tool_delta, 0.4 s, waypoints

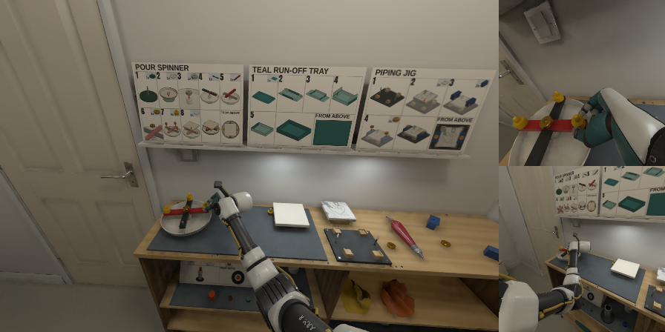R -179 519 647, -78 63 5, 5 -1 100, 12, tips 15 27 124, 16 64 125, 6 45 63, -10 43 56, -22 42 51. Base. Head -38 24. Camera 617, 1 44 90, 100 -2 0

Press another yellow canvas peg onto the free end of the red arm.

R507499495500494500488t500522493i503478493m500500500r500500500l500500500 B500500500
